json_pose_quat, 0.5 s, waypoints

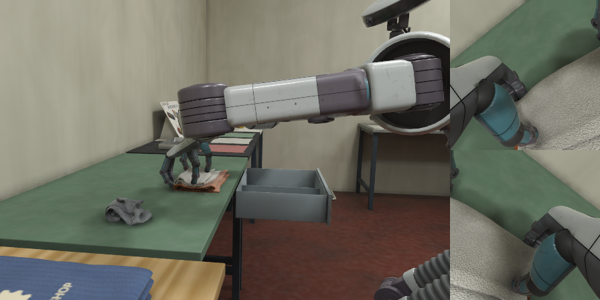R 880 -38 830, -6 -3 -100, 93 36 -6, 55, tips 21 18 153, 30 94 154, 6 94 154. L 804 154 828, -6 -3 -100, -93 -37 7, 55, tips 21 -18 153, 29 -94 154, 6 -94 155. Base. Camera -15 1182 1149, 52 -84 -16, -85 -53 1
{"right": {"position": [0.880, -0.038, 0.830], "rotation": [0.013, -0.564, -0.825, 0.030], "gripper": 0.055, "thumb": [0.021, 0.018, 0.153], "index": [0.030, 0.094, 0.154], "middle": [0.006, 0.094, 0.154]}, "left": {"position": [0.804, 0.154, 0.828], "rotation": [0.028, 0.827, -0.561, -0.018], "gripper": 0.055, "thumb": [0.021, -0.018, 0.153], "index": [0.029, -0.094, 0.154], "middle": [0.006, -0.094, 0.155]}, "base": [0.000, 0.000, 0.000]}

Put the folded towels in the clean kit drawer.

{"right": {"position": [0.874, -0.040, 0.827], "rotation": [0.012, -0.564, -0.825, 0.028], "gripper": 0.039, "thumb": [0.021, 0.026, 0.153], "index": [0.030, 0.084, 0.154], "middle": [0.006, 0.085, 0.154]}, "left": {"position": [0.797, 0.153, 0.825], "rotation": [0.024, 0.827, -0.561, -0.018], "gripper": 0.040, "thumb": [0.021, -0.026, 0.154], "index": [0.029, -0.086, 0.155], "middle": [0.006, -0.084, 0.155]}}
